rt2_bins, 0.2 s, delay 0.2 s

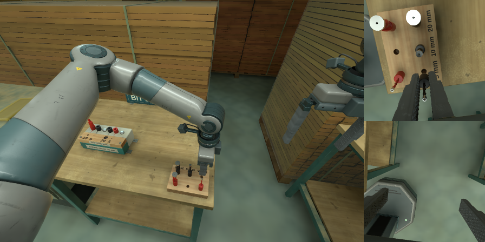R 499 -303 279, 0 0 -100, 0 -100 0, 128. L 482 -7 80, 1 0 -100, 100 -1 1, 16. Base. Camera 140 13 603, 76 14 -64, 18 -98 0

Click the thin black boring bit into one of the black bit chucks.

0 128 128 128 128 128 128 0 134 152 150 128 128 128 255 128 128 128
